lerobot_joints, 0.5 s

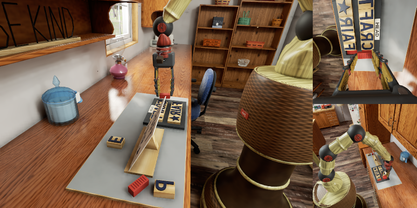R joints 11 25 30 92 1 37 92, 560 -98 80, -9 3 -100, 97 -24 -9, 49. Torso joints 228. Camera 657 651 396, -7 -89 -45, -100 6 4
{"j1.pos": 10.9, "j2.pos": 25.4, "j3.pos": 30.3, "j4.pos": 92.1, "j5.pos": 1.0, "j6.pos": 37.2, "j7.pos": 92.3, "grip.pos": 37, "t1.pos": 228.0}

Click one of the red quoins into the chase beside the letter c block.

{"j1.pos": 11.4, "j2.pos": 28.5, "j3.pos": 27.1, "j4.pos": 92.6, "j5.pos": 0.7, "j6.pos": 36.7, "j7.pos": 91.9, "grip.pos": 29, "t1.pos": 228.1}
